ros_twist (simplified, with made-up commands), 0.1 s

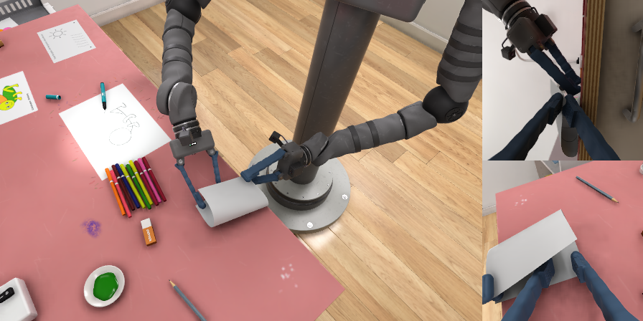R 592 -73 20, 47 64 -61, 81 -59 0, 28. L 497 -26 25, 87 -44 20, 25 6 -97, 1. Camera 842 165 696, -48 -29 -83, -53 85 1

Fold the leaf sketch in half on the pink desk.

right_twist: {linear: {x: 0.000, y: 0.000, z: 0.000}, angular: {x: 0.00, y: 0.00, z: 0.00}}
right_gripper: {position: 0.028}
left_twist: {linear: {x: -0.003, y: -0.001, z: -0.005}, angular: {x: 0.09, y: -0.05, z: 0.03}}
left_gripper: {position: 0.000}
